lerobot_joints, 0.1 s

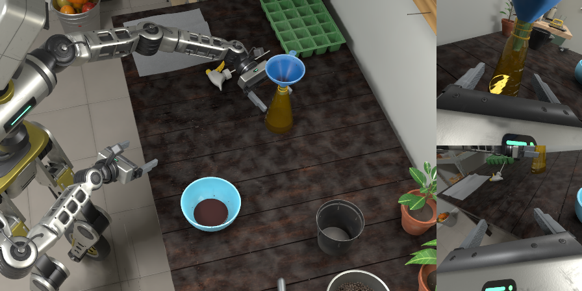R joints 69 17 -99 111 -153 22 -138, 330 184 117, 12 91 -40, 99 -13 1, 100. L joints 49 63 -64 31 -3 52 -104, 568 590 103, 92 -31 -26, -32 -95 0, 100. Torso joints 416. Camera 1106 -677 1638, -31 52 -79, 86 51 0
{"right_j1.pos": 69.1, "right_j2.pos": 16.8, "right_j3.pos": -99.4, "right_j4.pos": 110.5, "right_j5.pos": -152.5, "right_j6.pos": 21.9, "right_j7.pos": -138.3, "right_grip.pos": 91, "left_j1.pos": 49.4, "left_j2.pos": 63.0, "left_j3.pos": -63.9, "left_j4.pos": 31.4, "left_j5.pos": -3.2, "left_j6.pos": 51.7, "left_j7.pos": -104.3, "left_grip.pos": 91, "t1.pos": 416.3}

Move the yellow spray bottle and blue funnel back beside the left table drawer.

{"right_j1.pos": 69.1, "right_j2.pos": 16.9, "right_j3.pos": -99.4, "right_j4.pos": 110.4, "right_j5.pos": -152.6, "right_j6.pos": 21.8, "right_j7.pos": -138.3, "right_grip.pos": 91, "left_j1.pos": 43.1, "left_j2.pos": 73.1, "left_j3.pos": -65.1, "left_j4.pos": 43.5, "left_j5.pos": 5.8, "left_j6.pos": 49.8, "left_j7.pos": -107.6, "left_grip.pos": 91, "t1.pos": 416.8}
